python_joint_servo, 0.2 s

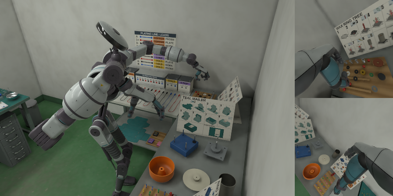R joints 123 111 -63 123 100 -92 14, 348 -579 574, 1 0 -100, 100 0 1, 119, tips 21 -14 152, 30 130 154, 6 130 155. L joints 102 71 -97 86 71 -45 32, 770 570 207, 0 0 -100, -99 -13 0, 18, tips 25 -31 134, 25 -85 136, 9 -54 93. Torso joints 524. Base. Camera 460 -1360 1127, -11 86 -51, 99 11 -3
right.servo_j([2.149, 1.937, -1.098, 2.138, 1.752, -1.612, 0.236])
right.gripper.move(0.119)
right.move_thumb(0.021, -0.014, 0.152)
right.move_index(0.030, 0.130, 0.154)
right.move_middle(0.006, 0.130, 0.155)
left.servo_j([1.782, 1.245, -1.697, 1.504, 1.231, -0.790, 0.554])
left.gripper.move(0.018)
left.move_thumb(0.025, -0.031, 0.134)
left.move_index(0.025, -0.085, 0.136)
left.move_middle(0.009, -0.054, 0.093)
torso.move(0.524)
base.move(0.000, 0.000, 0.000)

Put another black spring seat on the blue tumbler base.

left.servo_j([1.703, 1.221, -1.702, 1.431, 1.202, -0.702, 0.572])
left.move_middle(0.009, -0.054, 0.092)
